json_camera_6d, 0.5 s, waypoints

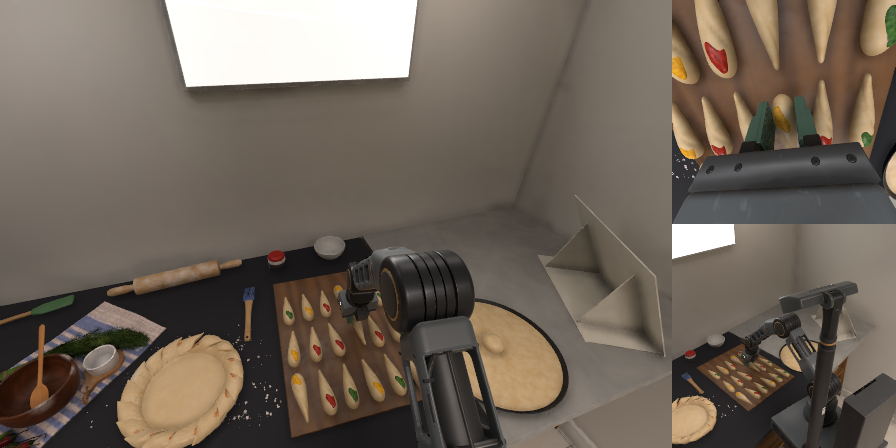R 52 258 858, -7 68 73, 96 -15 24, 27. Base. Camera 739, 0 -84 -54
{"arm": {"position": [0.052, 0.258, 0.858], "rotation": [-0.271, -0.716, 0.643, 0.960, -0.150, 0.237], "gripper": 0.027}, "base": [0.000, 0.000, 0.000]}

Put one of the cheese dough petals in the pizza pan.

{"arm": {"position": [0.246, 0.228, 0.881], "rotation": [-0.284, -0.708, 0.646, 0.956, -0.154, 0.251], "gripper": 0.025}, "base": [0.000, 0.000, 0.000]}
